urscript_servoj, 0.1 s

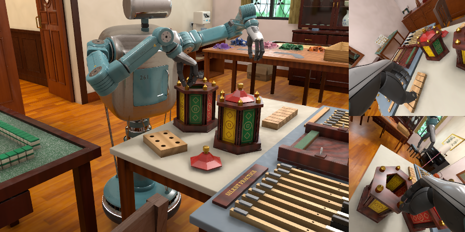R joints 88 25 -53 110 83 -86 4, 462 -16 212, 0 0 -100, 26 97 0, 5, tips 14 35 125, 21 56 126, 3 56 126. L joints 151 79 -110 114 96 -76 21, 483 358 282, 0 0 -100, -97 26 0, 32, tips 15 -23 124, 24 -71 125, 7 -71 125. Torso joints 199. Base. Camera 1496 -814 544, -77 54 -34, 58 81 -1
servoj([1.5314, 0.4342, -0.9249, 1.9239, 1.4570, -1.4991, 0.0657]) # right
rq_move(241) # right
set_thumb([0.014, 0.035, 0.125]) # right
set_index([0.021, 0.056, 0.126]) # right
set_middle([0.003, 0.056, 0.126]) # right
servoj([2.6278, 1.3856, -1.9181, 1.9919, 1.6755, -1.3303, 0.3630]) # left
rq_move(169) # left
set_thumb([0.015, -0.023, 0.124]) # left
set_index([0.024, -0.071, 0.125]) # left
set_middle([0.007, -0.071, 0.125]) # left
set_torso([0.199])
set_base([0.000, 0.000, 0.0000])

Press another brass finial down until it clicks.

servoj([1.5836, 0.3725, -0.9262, 1.8359, 1.4644, -1.5156, 0.0538]) # right
rq_move(245) # right
set_thumb([0.014, 0.037, 0.125]) # right
set_index([0.021, 0.055, 0.126]) # right
set_middle([0.003, 0.055, 0.125]) # right
servoj([2.6268, 1.3854, -1.9188, 1.9905, 1.6754, -1.3291, 0.3616]) # left
set_thumb([0.015, -0.023, 0.125]) # left
set_middle([0.006, -0.071, 0.125]) # left
set_base([0.000, 0.000, -0.0001])
